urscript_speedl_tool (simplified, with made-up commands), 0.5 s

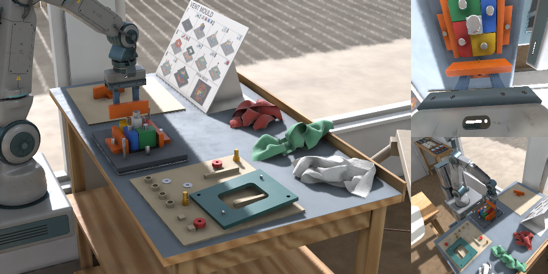R -230 733 1740, 0 100 0, -91 0 -41, 43. Base. Camera 1674, 0 43 90, 100 0 0

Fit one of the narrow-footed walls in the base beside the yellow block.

speedl(in_tool([0.001, -0.001, 0.024, 0.01, 0.01, 0.00]), a=5)
rq_move(178)
set_base([0.000, 0.000, 0.000])
